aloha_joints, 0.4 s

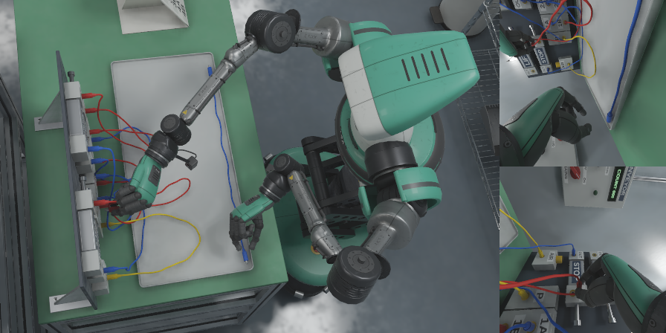R joints 134 3 -130 61 70 5 11, 752 130 197, 85 19 -49, -1 93 36, 1, tips 14 35 124, 16 57 126, 7 45 65, -10 42 58, -22 41 53. L joints 138 40 -123 136 53 -111 64, 457 235 69, 10 83 -54, -99 8 -5, 8, tips 15 -30 124, 15 -63 126, 6 -44 74, -10 -40 66, -21 -39 59. Torso joints 158. Base. Camera 720 570 1592, -19 -33 -93, -97 20 13
[2.417, 0.691, -2.138, 2.378, 0.923, -1.935, 1.116, 0.08, 0.015, -0.030, 0.124, 0.015, -0.063, 0.126, 0.006, -0.044, 0.074, -0.010, -0.040, 0.066, -0.021, -0.039, 0.059, 2.343, 0.045, -2.262, 1.062, 1.217, 0.095, 0.199, 0.01, 0.014, 0.035, 0.124, 0.016, 0.057, 0.126, 0.007, 0.045, 0.065, -0.010, 0.042, 0.058, -0.022, 0.041, 0.053, 0.158, 0.000, 0.000, 0.000]

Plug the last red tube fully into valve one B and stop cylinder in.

[2.392, 0.632, -2.169, 2.330, 0.970, -1.965, 1.184, 0.09, 0.015, -0.030, 0.124, 0.015, -0.063, 0.126, 0.006, -0.044, 0.073, -0.010, -0.040, 0.066, -0.021, -0.039, 0.059, 2.345, 0.046, -2.260, 1.064, 1.217, 0.092, 0.199, 0.00, 0.015, 0.043, 0.122, 0.017, 0.050, 0.124, 0.007, 0.045, 0.065, -0.011, 0.042, 0.058, -0.021, 0.041, 0.052, 0.158, 0.000, 0.000, 0.000]
